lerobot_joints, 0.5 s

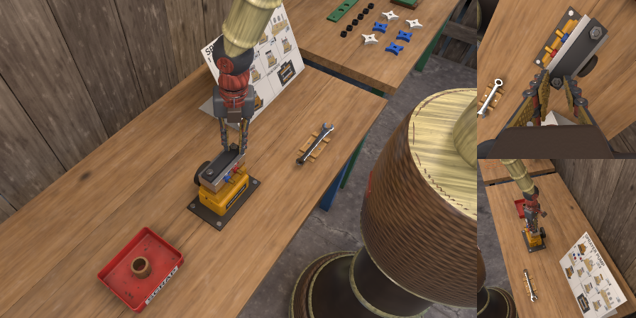R joints 6 26 43 91 0 20 -115, 540 -52 195, 1 0 -100, 94 33 1, 25. Torso joints 455. Camera 354 503 902, 18 -58 -80, -96 -29 0
{"j1.pos": 6.0, "j2.pos": 25.8, "j3.pos": 43.2, "j4.pos": 90.6, "j5.pos": -0.1, "j6.pos": 19.6, "j7.pos": -115.0, "grip.pos": 19, "t1.pos": 454.6}

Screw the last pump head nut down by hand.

{"j1.pos": 6.0, "j2.pos": 25.8, "j3.pos": 43.2, "j4.pos": 90.6, "j5.pos": 0.3, "j6.pos": 19.8, "j7.pos": -136.2, "grip.pos": 9, "t1.pos": 454.6}
